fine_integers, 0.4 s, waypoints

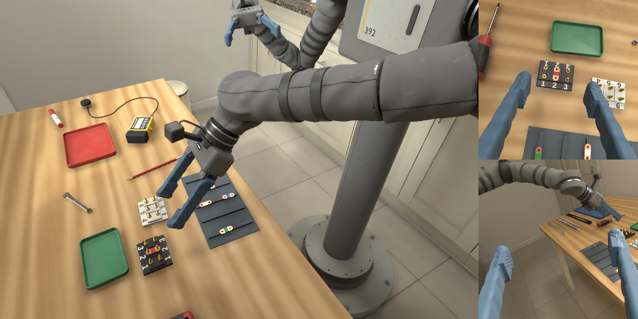R 347 -240 305, 39 92 -7, 91 -40 -13, 124. L 717 93 135, 64 -3 -77, -5 -100 0, 70. Camera 770 498 580, -34 -68 -65, -88 47 -2
34652,-23991,30483,-15955,-9145,-13676,12400,71708,9333,13496,29393,-786,10634,7020

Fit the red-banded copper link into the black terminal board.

done
